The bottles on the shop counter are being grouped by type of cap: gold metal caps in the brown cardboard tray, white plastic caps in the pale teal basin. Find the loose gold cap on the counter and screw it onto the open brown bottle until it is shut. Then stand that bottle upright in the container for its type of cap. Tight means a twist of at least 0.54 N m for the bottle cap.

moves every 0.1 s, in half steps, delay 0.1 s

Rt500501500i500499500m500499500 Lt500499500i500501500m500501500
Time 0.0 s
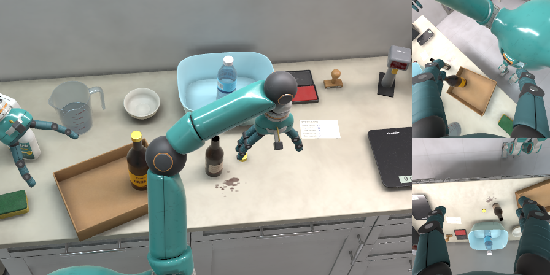C555 R550811462499600500401499490126t500425646i512574647m488574647e488790442 L419808452567568470438528426126t500575645i512426647m488426647e338827445

R499504502500498500500t500509500i500491500m500491500 L504504501500498500500t500491500i500509500m500509500
R498510509500492500500t500512500i500488500m500488500 L511510503499494498500t500488500i500512500m500512500
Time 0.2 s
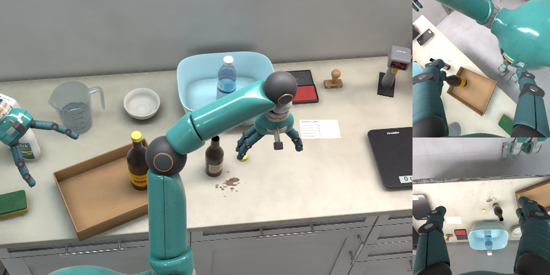C555 R550811462499600500401499489126t500426646i512573647m488573647e488790442 L419808452567568470438528426126t500574646i512427647m488427647e338827445

R498520517500484500500t500511500i500489500m500489500 L522518507498488494500t500489500i500511500m500511500
R496530526500478500500t500508499i500490499m500490499 L536528509496480493500t500492500i500511500m500511500
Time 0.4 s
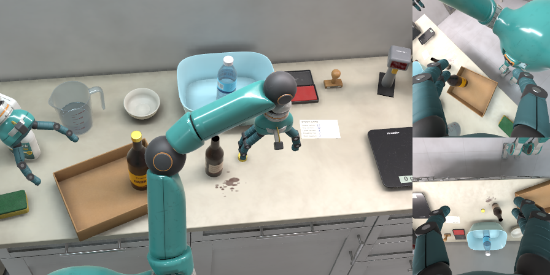C555 R550813463499600500401499485111t500435646i512563647m488563647e488790442 L421810452569567472441529425112t500565646i512436647m488436647e338827445

R494538533500472500500t500506500i500489500m500489500 L546538511496474493500t500493500i500510500m500510500
R493542537500466500500t500506500i500489500m500489500 L555544513496472491500t500494500i500504500m500504500
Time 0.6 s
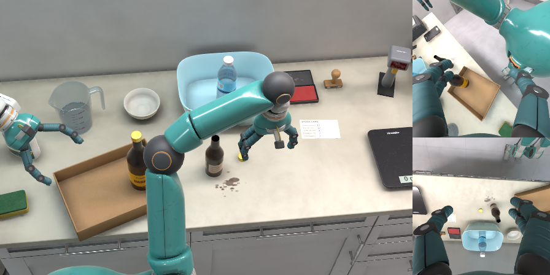C555 R549817467499600500403499476101t500440646i512558647m488558647e487791443 L425813454573564477449529419102t500561646i512442647m488442647e336829445

R496544538500464500500t500506500i500488500m500488500 L559546513497470488500t500494500i500504500m500504500
R496546538500464500500t500507500i500489500m500489500 L559546513497468488500t500501500i500503500m500503500e482516494
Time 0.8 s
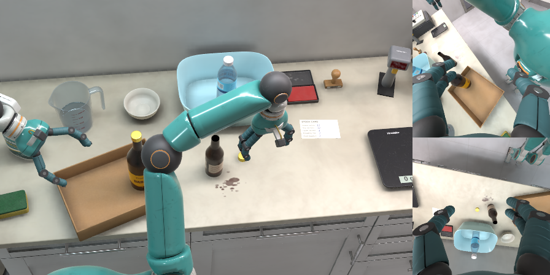C555 R548821471499600500407499463091t500443646i512551647m488551647e485793445 L432818455577561484459529414094t500557646i512445647m488445647e335832446

R494546539500464500500t500508500i500489500m500489500 L559546513495468489500t500489501i500513500m500513500e486510495
R492546539500464500500t500508500i500488500m500488500 L559548513495468487500t500498500i500501500m500501500e493506498
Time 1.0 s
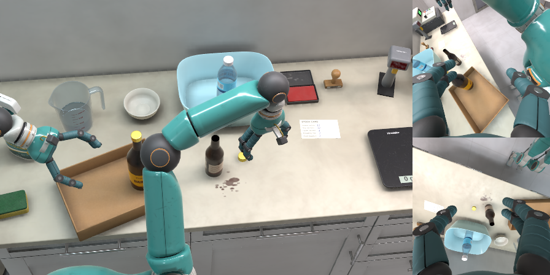C555 R548826475499600500413499451080t500447646i512544647m488544647e484794447 L438823457581558493471530409092t500556646i512447647m488447647e333834445

R494546539500464500500t500509500i500489500m500489500 L560548515497468488500t500492500i500505500m500505500
R496544538502464499500t500509500i500495500m500495500 L559546513497468488500t500503499i500495500m500495500
